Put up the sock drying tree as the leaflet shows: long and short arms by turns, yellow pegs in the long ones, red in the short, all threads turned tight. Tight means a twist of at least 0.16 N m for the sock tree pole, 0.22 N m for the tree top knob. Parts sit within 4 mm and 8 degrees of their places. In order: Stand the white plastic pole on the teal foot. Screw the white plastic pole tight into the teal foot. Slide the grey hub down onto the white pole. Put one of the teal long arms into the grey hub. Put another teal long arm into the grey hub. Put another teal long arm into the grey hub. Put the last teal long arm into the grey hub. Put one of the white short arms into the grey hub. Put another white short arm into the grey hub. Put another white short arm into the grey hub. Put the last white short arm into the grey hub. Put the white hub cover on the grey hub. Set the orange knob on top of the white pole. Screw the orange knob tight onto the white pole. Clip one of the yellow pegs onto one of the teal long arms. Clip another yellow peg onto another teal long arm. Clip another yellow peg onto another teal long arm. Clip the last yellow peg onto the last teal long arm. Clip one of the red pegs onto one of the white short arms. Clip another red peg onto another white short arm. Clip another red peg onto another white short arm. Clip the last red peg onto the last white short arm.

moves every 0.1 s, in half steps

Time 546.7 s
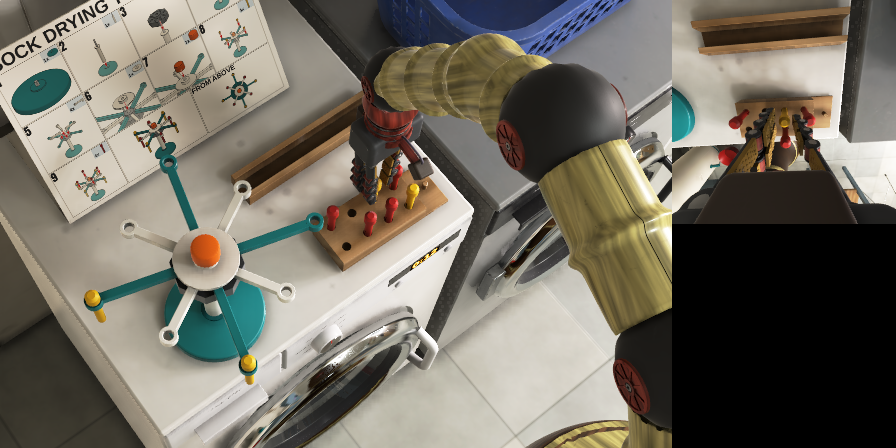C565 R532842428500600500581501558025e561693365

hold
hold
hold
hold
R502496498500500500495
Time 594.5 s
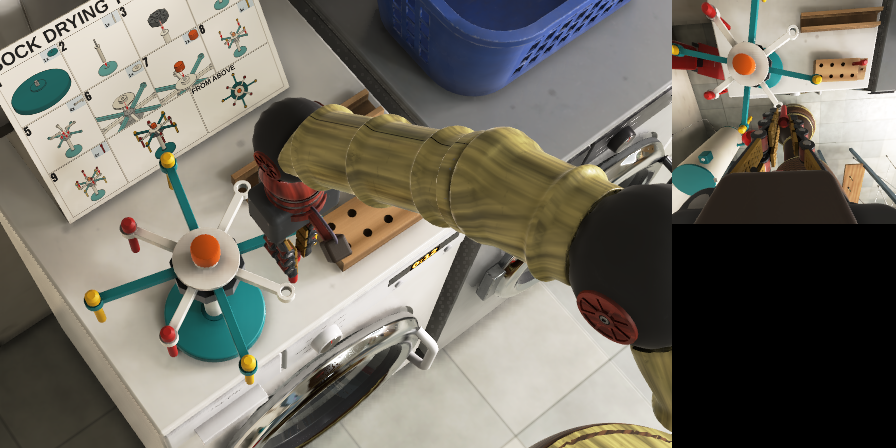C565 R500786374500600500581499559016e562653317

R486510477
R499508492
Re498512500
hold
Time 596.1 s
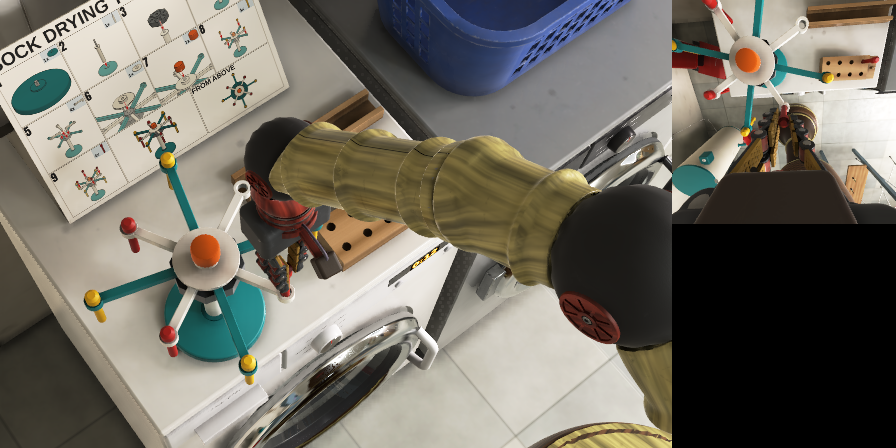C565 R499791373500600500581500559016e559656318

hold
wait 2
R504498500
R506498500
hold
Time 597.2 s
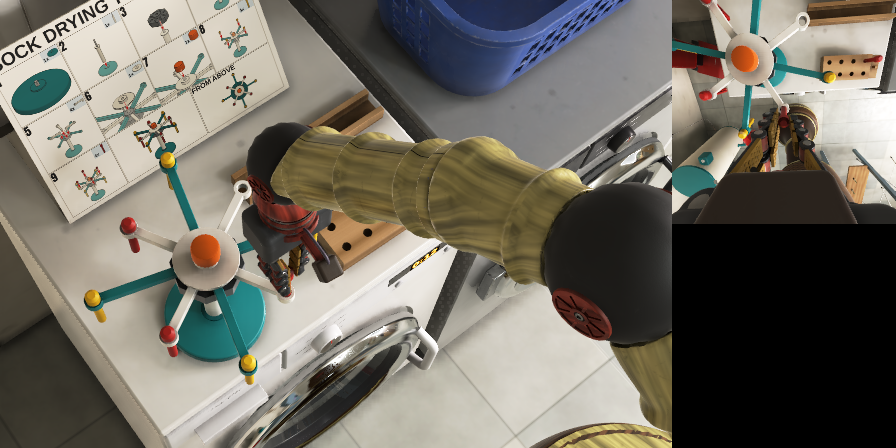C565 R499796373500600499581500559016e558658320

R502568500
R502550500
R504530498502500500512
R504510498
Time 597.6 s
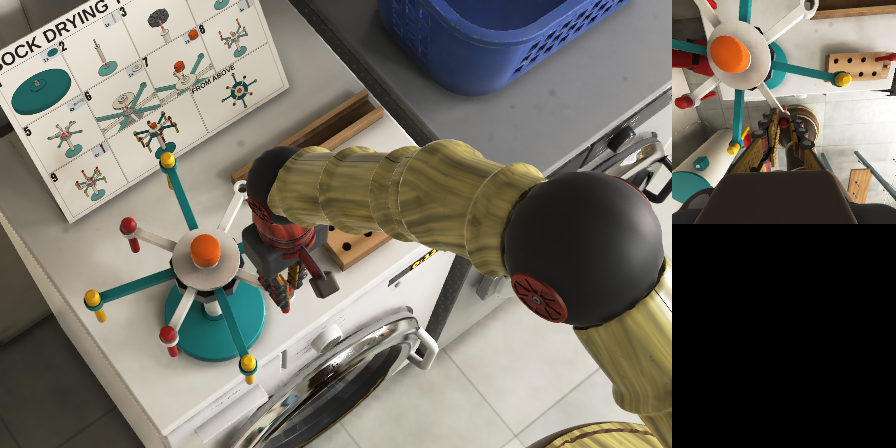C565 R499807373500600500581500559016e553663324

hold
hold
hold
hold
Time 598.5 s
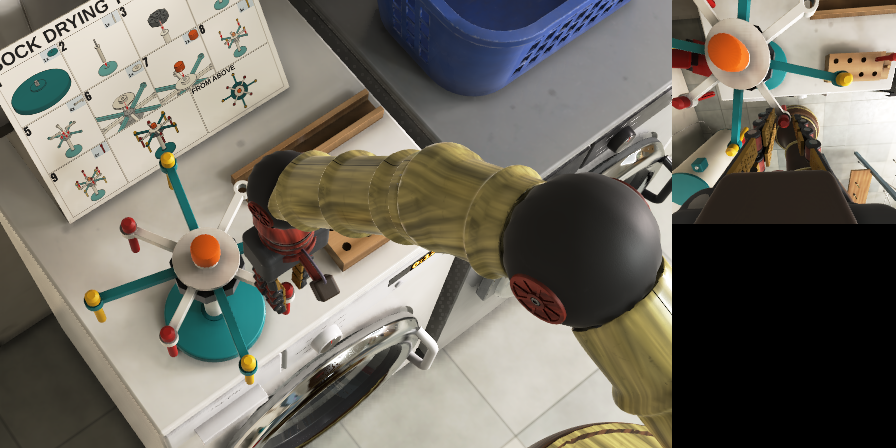C565 R499808373500600500581500559029e553663324

R506458502
R513446517
R528450534
R546462563
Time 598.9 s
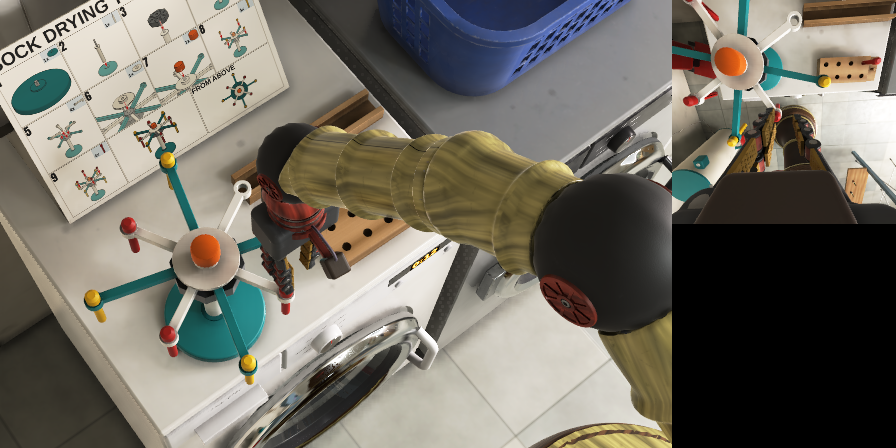C565 R503798377500600500581500559029e557659322

R560476588
R569492601500498500500
R571506601
R569522599
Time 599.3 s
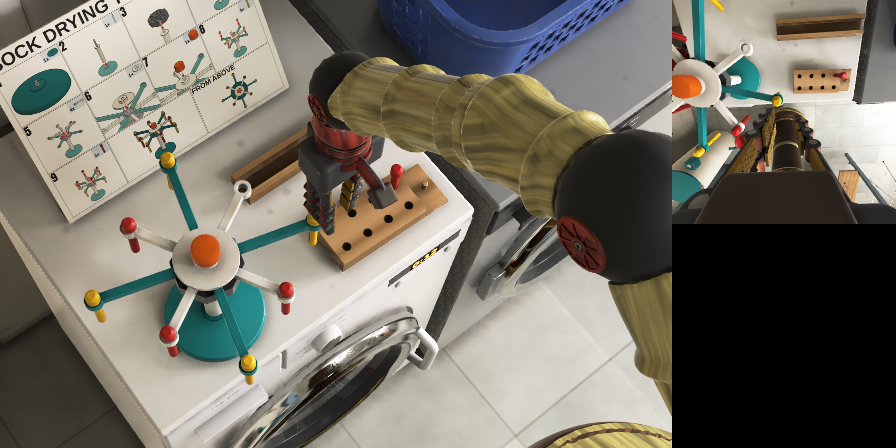C565 R516797398500600499580501560029e562660331

R568536593
R566548589
R562558587502498500500
R558568582
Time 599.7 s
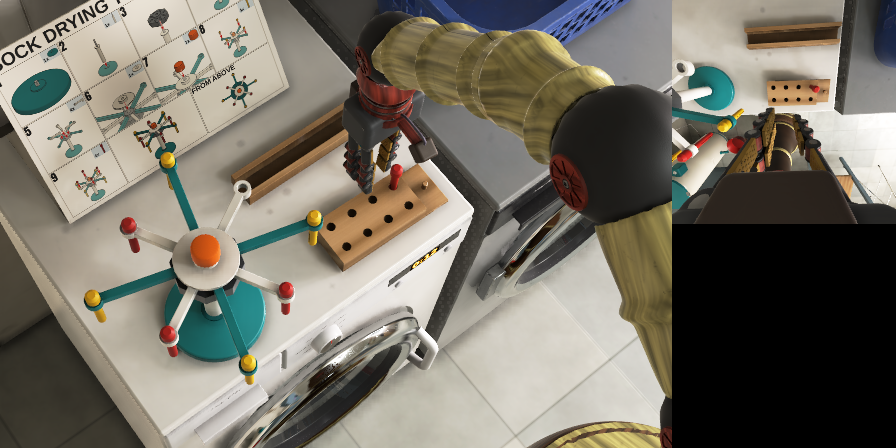C565 R529808418499600499580501560029e565669345

R555576576
R551584568
R544586559
R531576540
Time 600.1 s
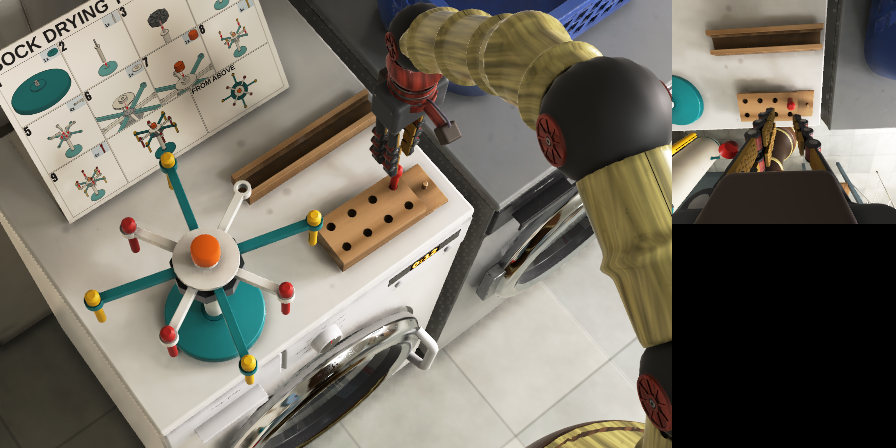C565 R539826432499600499580501560029e567682360

R519560521
R508538507
R502522498
R498508496
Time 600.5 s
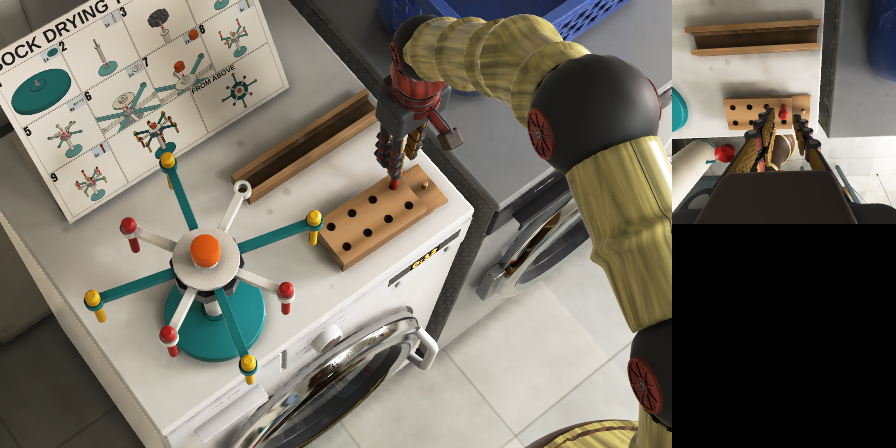C565 R541834434500600500580500560029e567689365

hold
hold
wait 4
R498496496
hold
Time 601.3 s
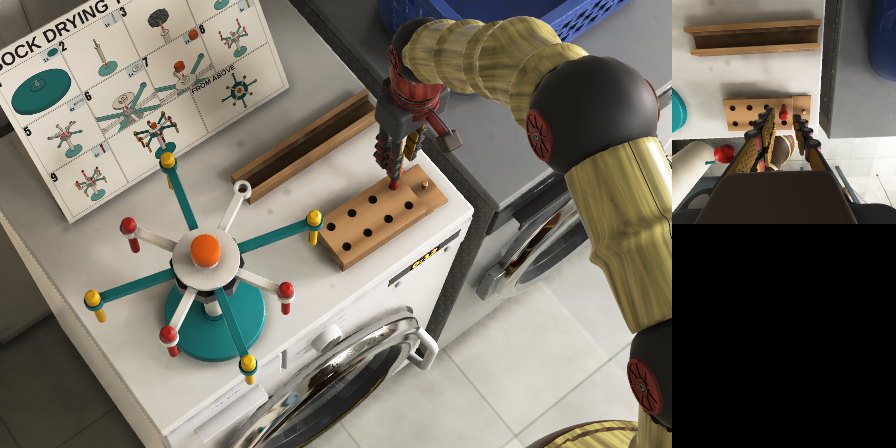C565 R540834434500600500580500560029e566689365

hold
hold
R500516496
R502534496
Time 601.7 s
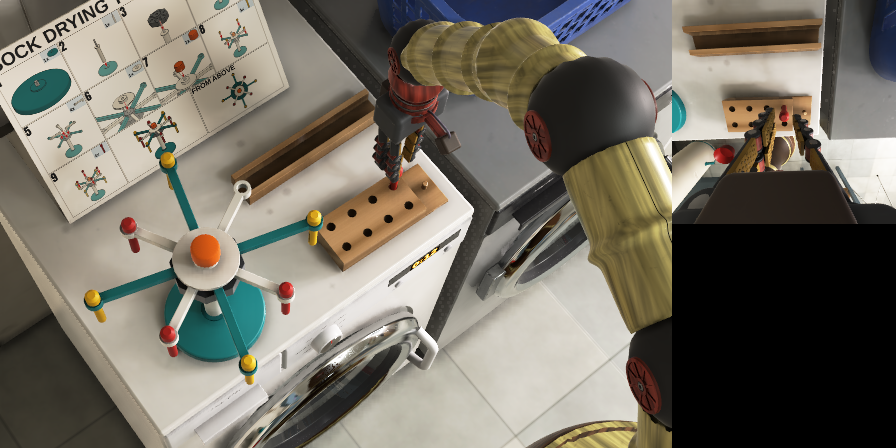C565 R540837434500600500580500560029e566690366

R502538494
R502524498
R500510496
hold
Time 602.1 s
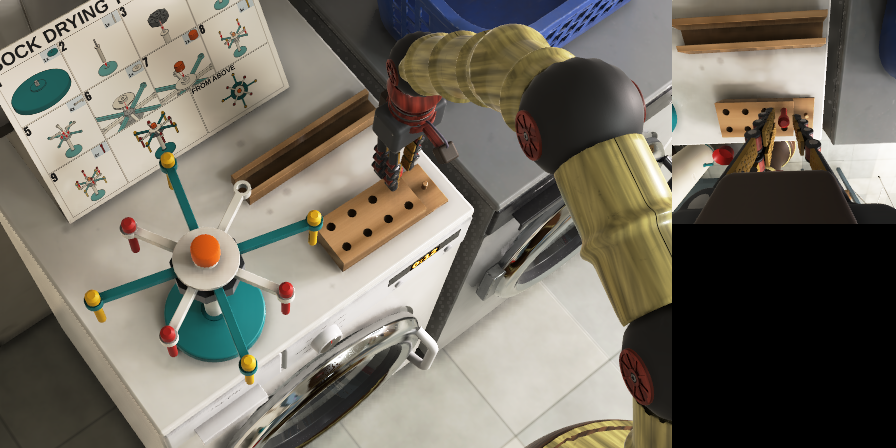C565 R540842434500600500580500560029e565694368

hold
R500496498500500500485
R500496498
hold
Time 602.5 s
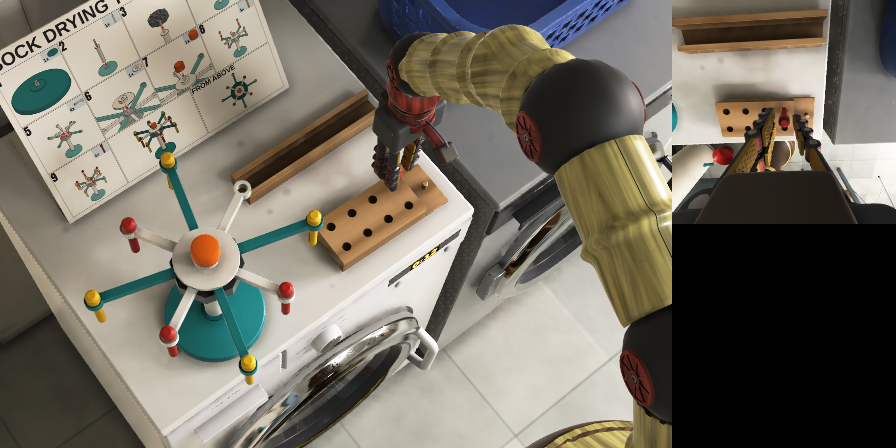C565 R540842434500600500580500560029e565695368

hold
hold
hold
hold
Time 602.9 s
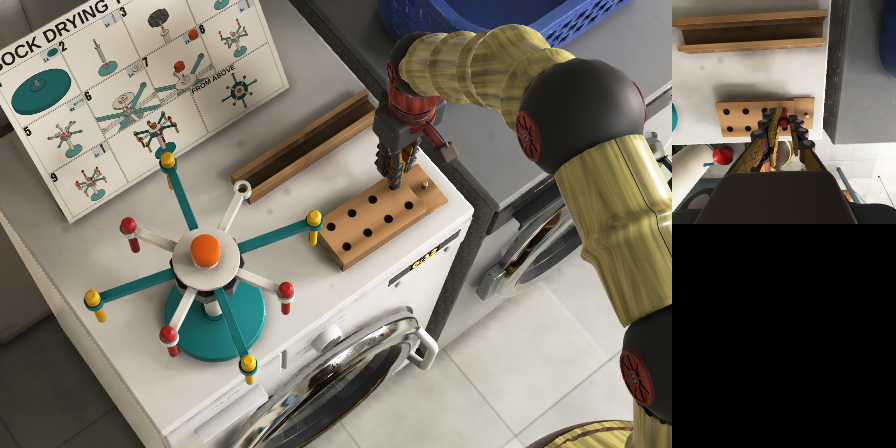C565 R540842434500600500580500560017e565694368

hold
R500496498500500500495
hold
hold
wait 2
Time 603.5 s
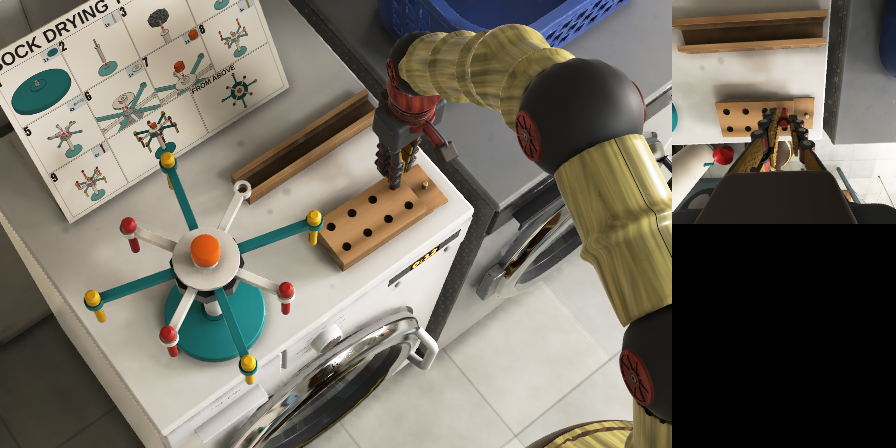C565 R540842434500600500580500560017e565695368

hold
hold
R500474496
R500448496
R494424496
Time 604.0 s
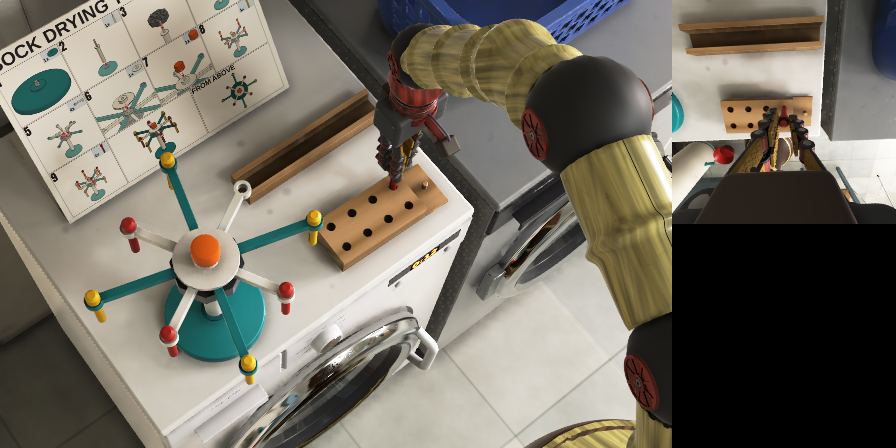C565 R540837434500600500580500560017e566691366

R487416489
R463412481
R440414472
R418414464
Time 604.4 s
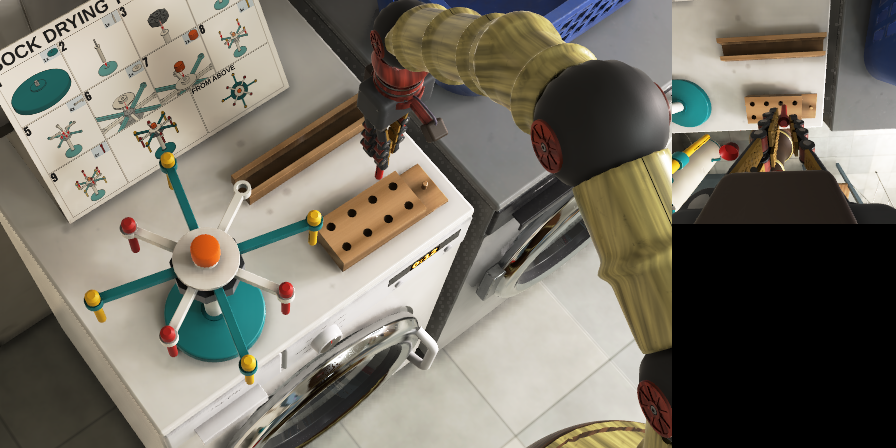C565 R531818430500600500580500560017e564681358

R409412459
R405414457
R405416457
R403416457
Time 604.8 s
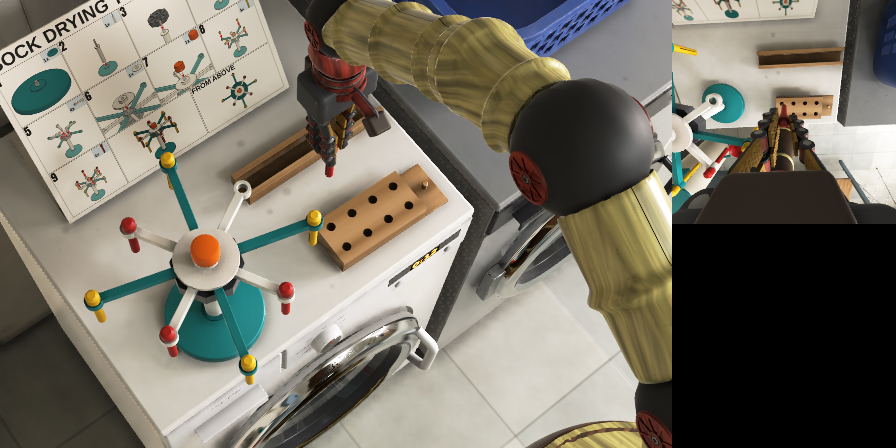C565 R511801421500600500580500560017e558672349

R401416457
R399422455500500500500
R401430455
R414454462
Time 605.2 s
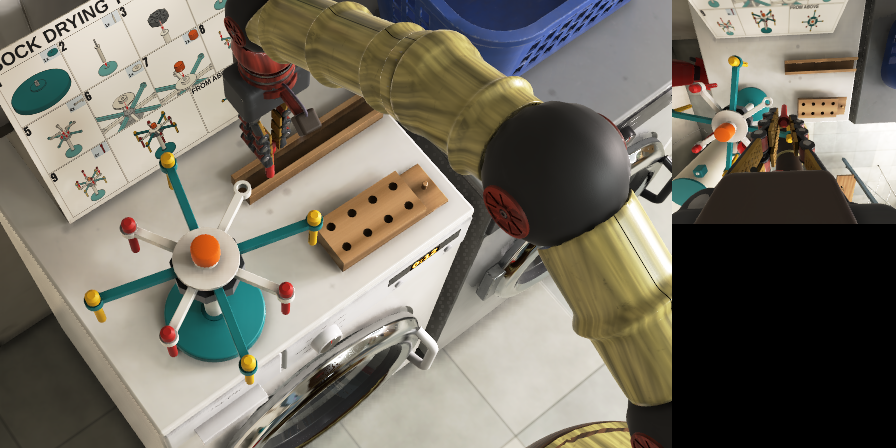C565 R493787413500600501580499560017e551668341

R436482469
R465506483
R488514493
R500510498
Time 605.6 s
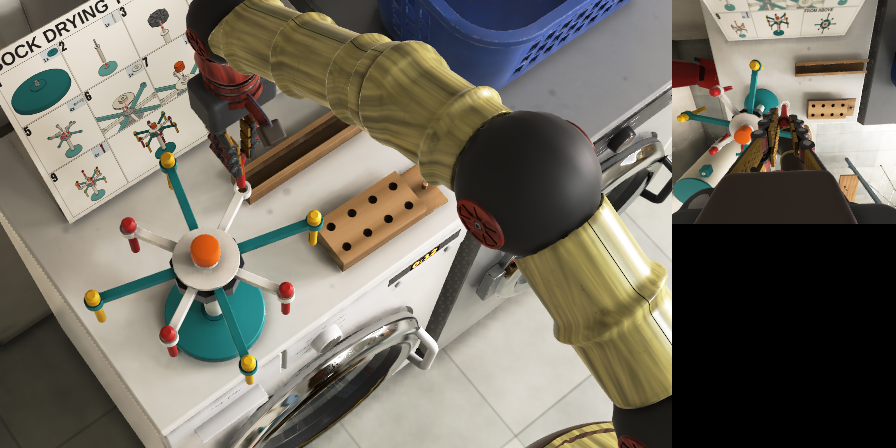C565 R483787409501600500580499560017e547669340

hold
hold
hold
hold
hold
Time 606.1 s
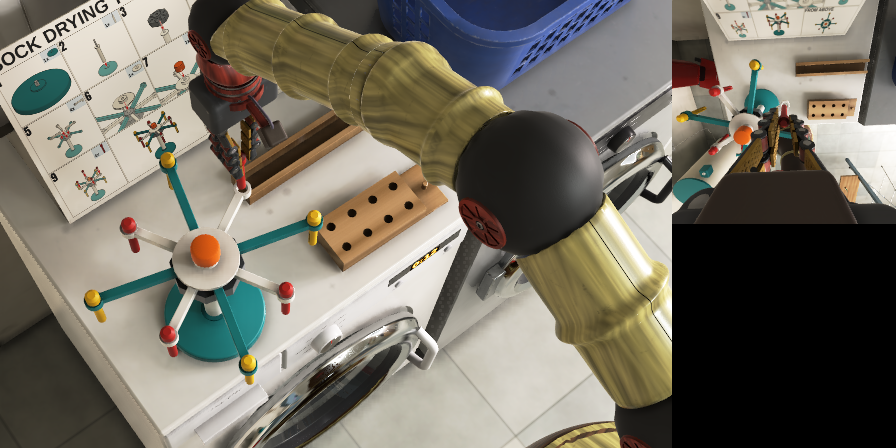C565 R484787409500600500580500560017e547669340

R504498500
hold
hold
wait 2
R502500498
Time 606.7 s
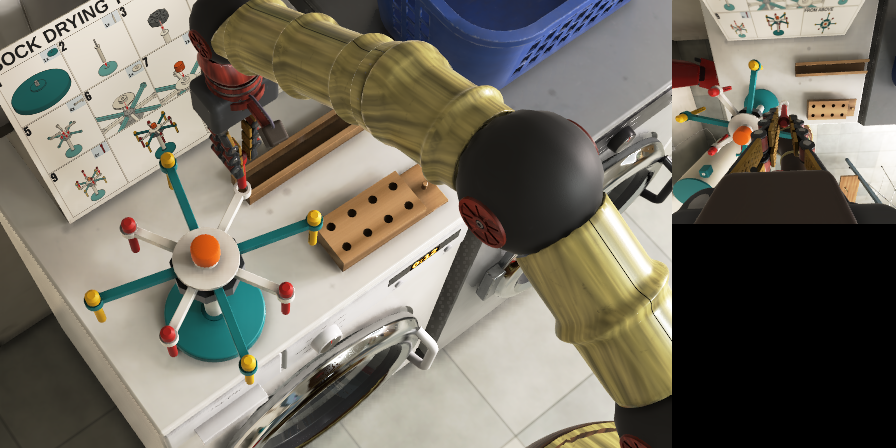C565 R484787410500600500580500560017e547669340

R500504498
R502506498
R502506498
R502506498
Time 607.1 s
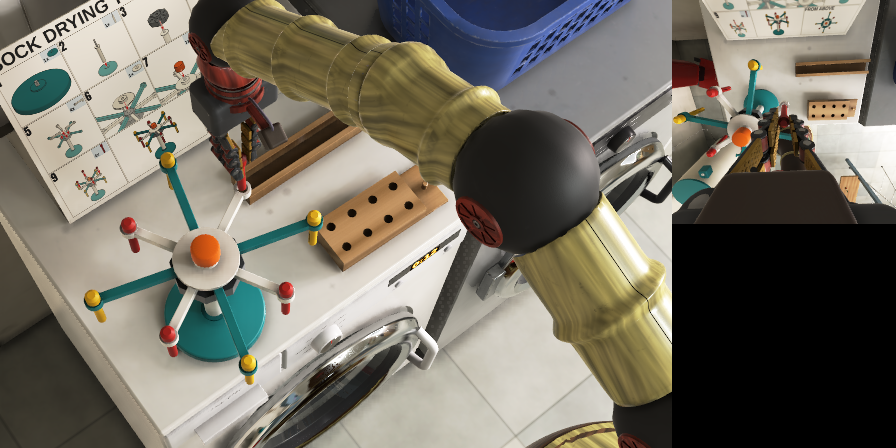C565 R484789410500600500580500560017e546670340

R502506498
R502504498
R502504498
hold
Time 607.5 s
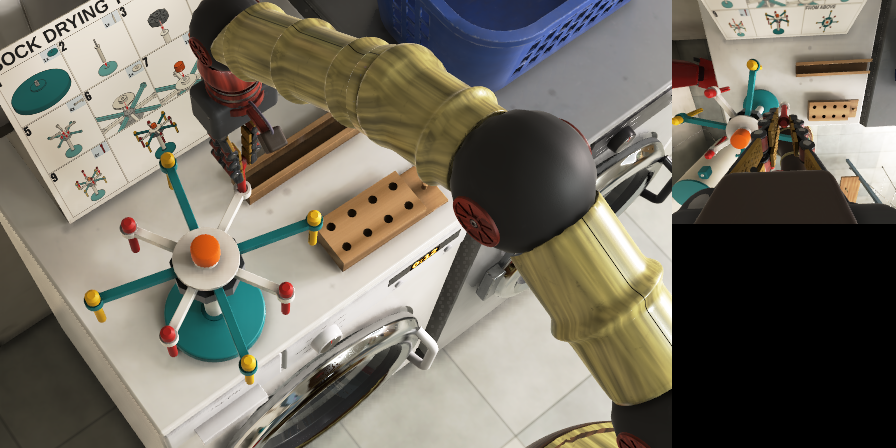C565 R484791410500600500580500560017e546671341

hold
hold
hold
hold
R502522500
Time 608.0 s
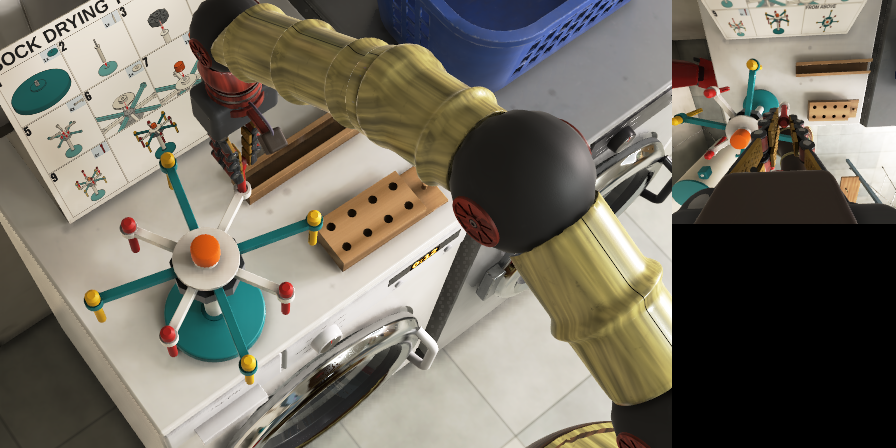C565 R484791410500600500580500560017e546671341

R502546498
R502566498
R502566498
R504552498
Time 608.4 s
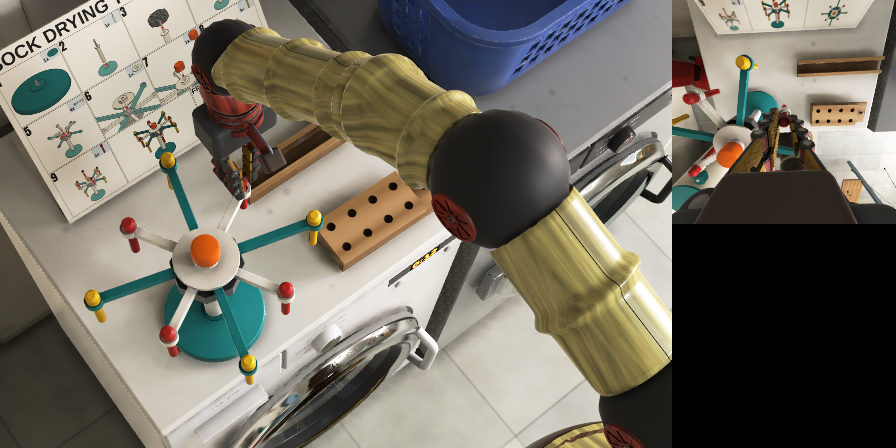C565 R484805410501600500580500560017e543677344

R504530498500500502511
R502508498
hold
hold
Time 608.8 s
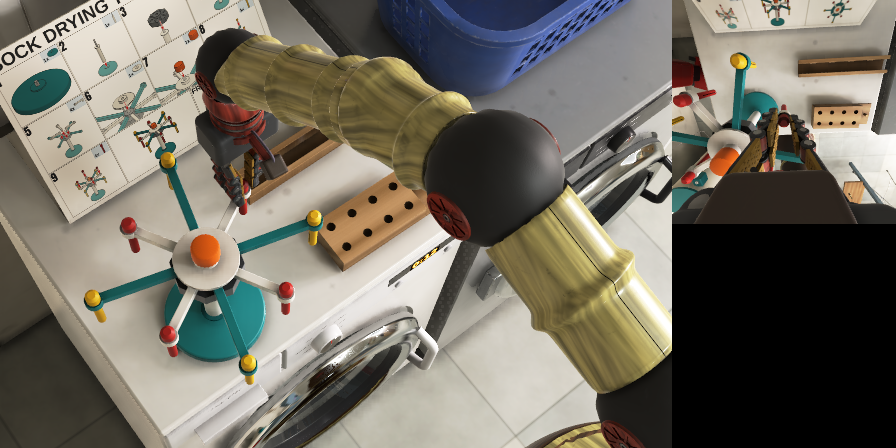C565 R484808410500600500580500560019e542679345

R502498498
hold
hold
hold
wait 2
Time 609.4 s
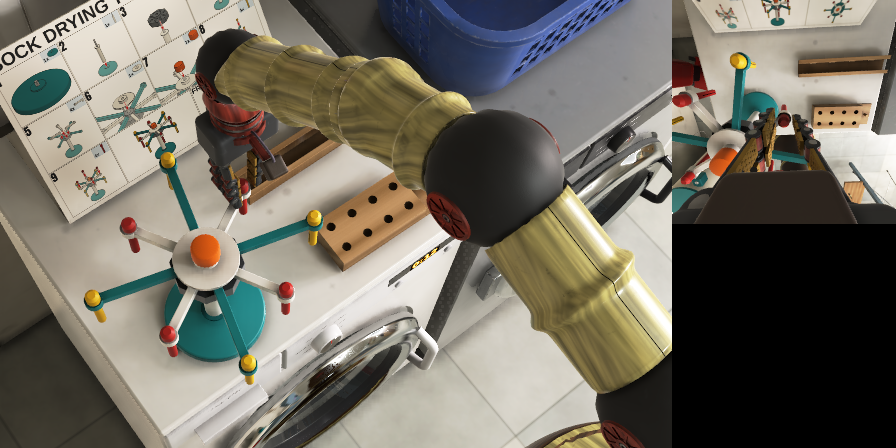C565 R484808410500600500580500560028e542679345

R502476498
R504454496
R515434481
R533432456500500500532
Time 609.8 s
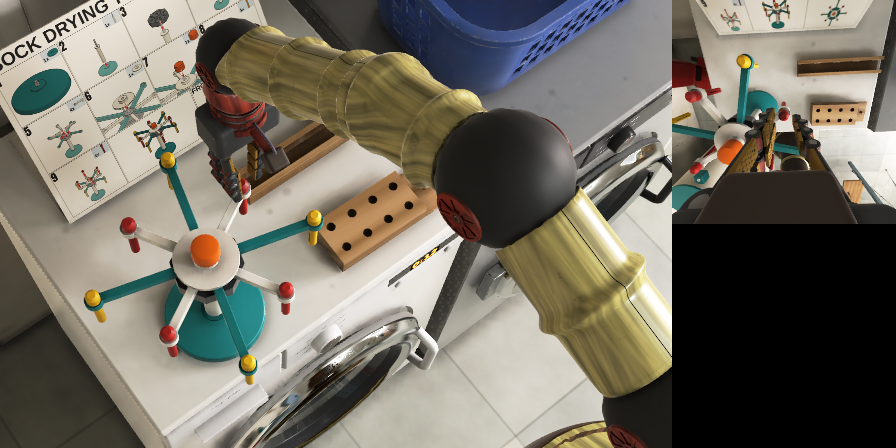C565 R484802409500600500580500560028e545674342

R551428433
R562432420
R560446424
R547460437
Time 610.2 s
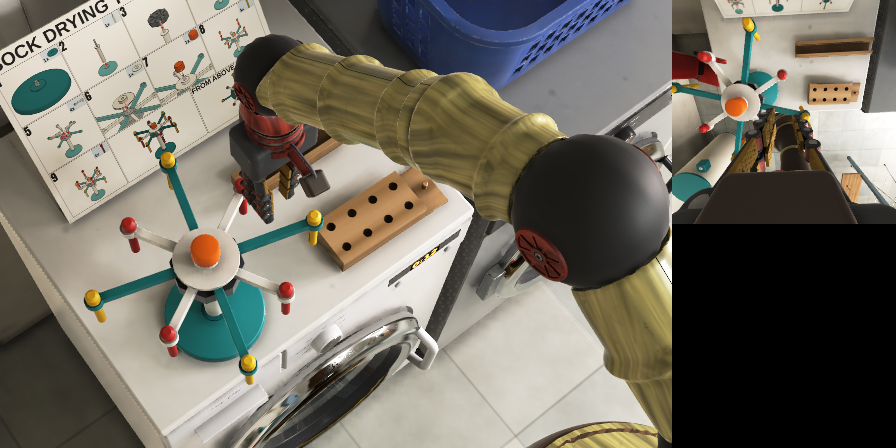C565 R496787394499600501580500560029e556660329

R531476460
R518486477
R509494491498500498500
hold
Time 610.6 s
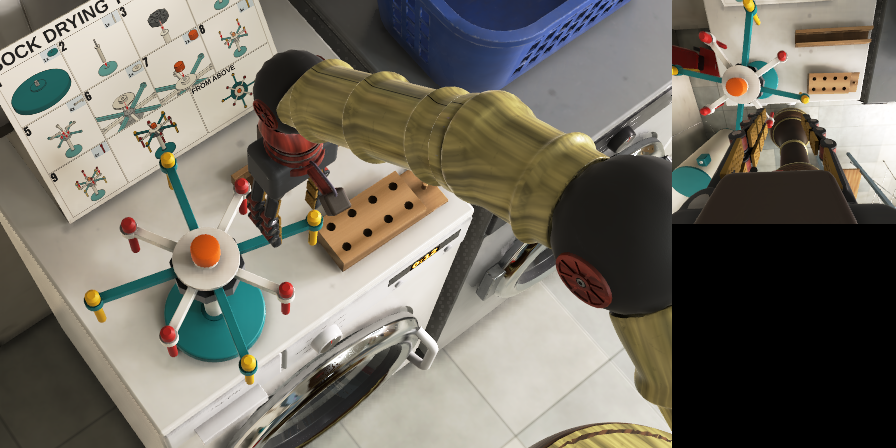C565 R500784388500600500580500560060e560656324

R504496498
hold
hold
hold
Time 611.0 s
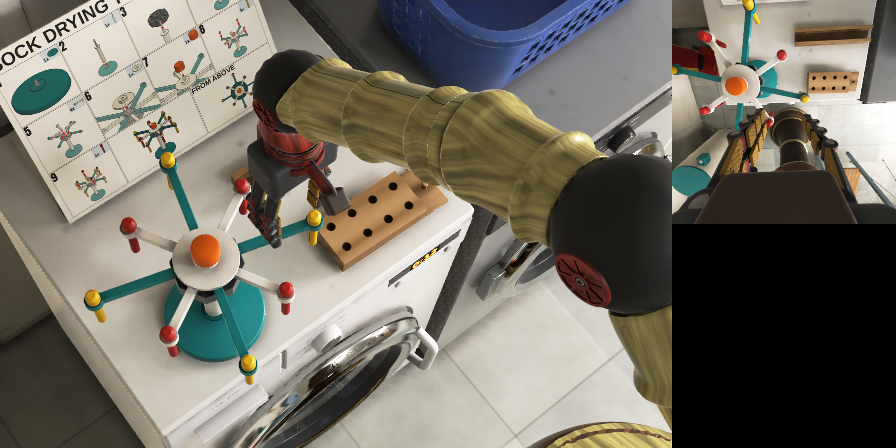C565 R501784388500600500580500561060e560656324

hold
R504496498
R504496498e496514504
Re498510504
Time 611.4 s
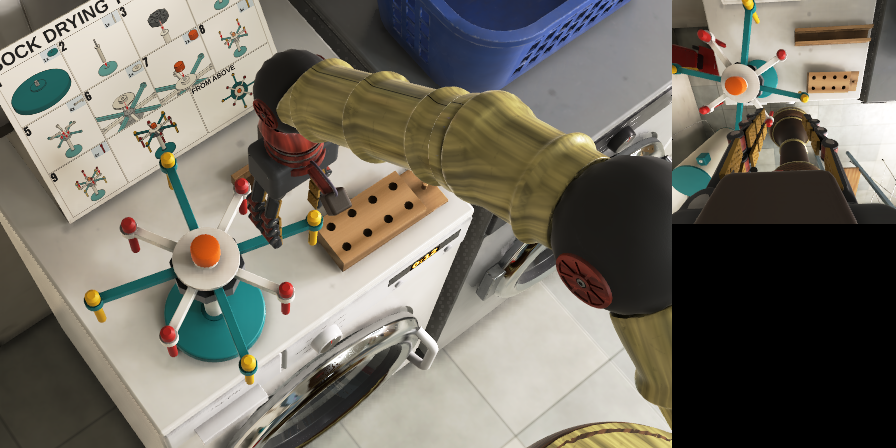C565 R501784388500600500580500561060e560656324

hold
hold
hold
hold
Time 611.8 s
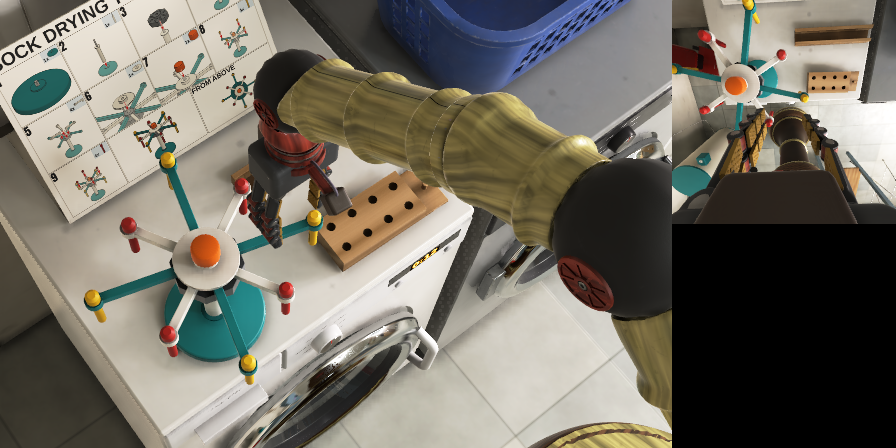C565 R501784388500600500580500560060e560657323

hold
hold
hold
hold
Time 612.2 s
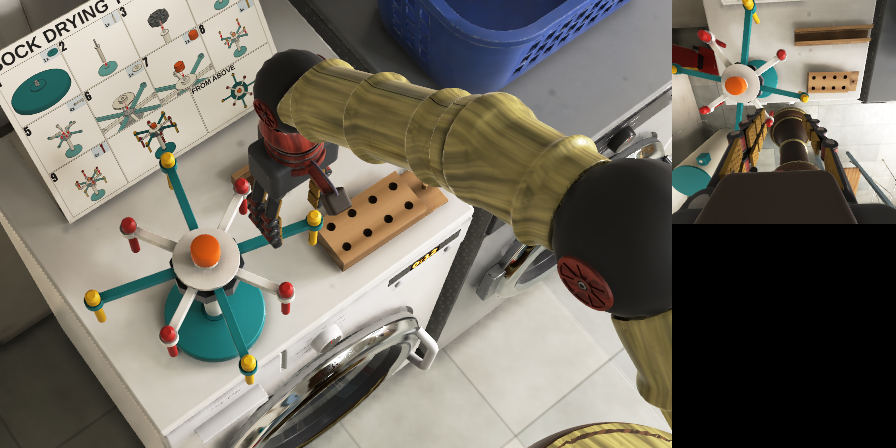C565 R501784388500600500580500560060e560657323

done
